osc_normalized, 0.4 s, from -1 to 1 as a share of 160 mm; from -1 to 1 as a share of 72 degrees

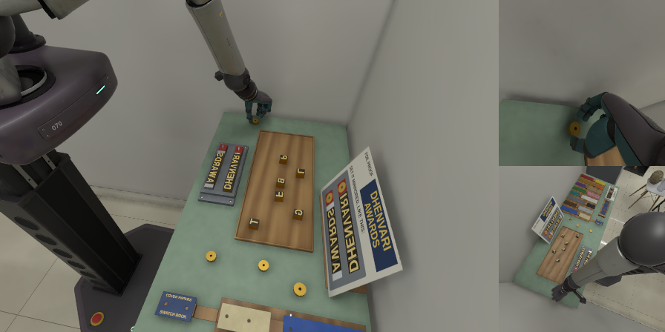R 402 480 34, 1 0 -100, 46 89 0, 37, tips 15 21 125, 24 73 125, 6 73 126, -10 41 66, -22 39 60. Base. Camera 546 -294 610, -14 67 -73, 98 22 1

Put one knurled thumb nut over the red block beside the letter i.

[0.001, 0.007, -0.078, 0.000, 0.000, 0.000, 0.49, -0.001, 0.040, 0.000, 0.000, -0.031, -0.003, 0.000, -0.043, 0.000, 0.000, 0.000, 0.000, 0.000, 0.000, 0.000, 0.000, 0.000, 0.000]
